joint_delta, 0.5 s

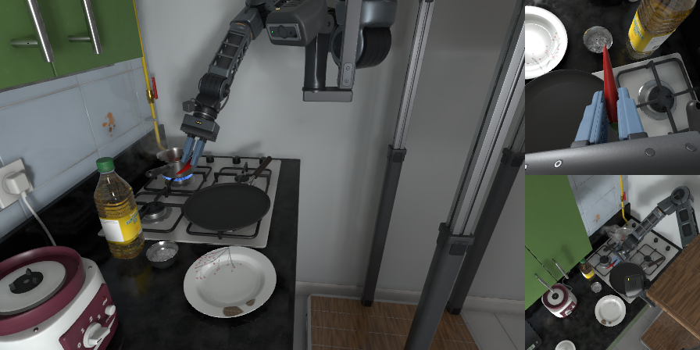R joints 49 106 -121 127 -111 21 1, 759 115 1073, 24 53 -81, 97 -12 21, 17. Torso joints 488. Camera 447 864 1424, 12 -88 -46, -99 -13 -2

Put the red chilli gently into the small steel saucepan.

R572499541409622599262499 T502
